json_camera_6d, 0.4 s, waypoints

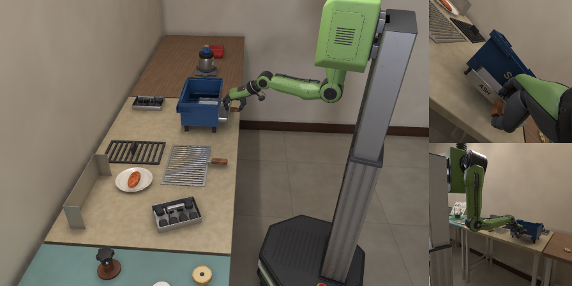R 91 -165 1771, -15 63 76, -98 -20 -2, 38, tips 15 21 124, 25 74 125, 7 74 125, -10 43 55. Base. Camera 945, -1 -82 -57
{"arm": {"position": [0.091, -0.165, 1.771], "rotation": [-0.138, 0.752, -0.644, -0.979, -0.201, -0.024], "gripper": 0.038, "thumb": [0.015, 0.021, 0.124], "index": [0.025, 0.074, 0.125], "middle": [0.007, 0.074, 0.125], "ring": [-0.010, 0.043, 0.055]}, "base": [0.000, 0.000, 0.000]}

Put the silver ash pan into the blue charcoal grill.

{"arm": {"position": [0.092, -0.166, 1.771], "rotation": [-0.144, 0.750, -0.646, -0.977, -0.211, -0.028], "gripper": 0.023, "thumb": [0.023, 0.063, 0.107], "index": [0.022, 0.053, 0.119], "middle": [0.005, 0.052, 0.115], "ring": [-0.010, 0.043, 0.055]}, "base": [0.000, 0.000, 0.000]}
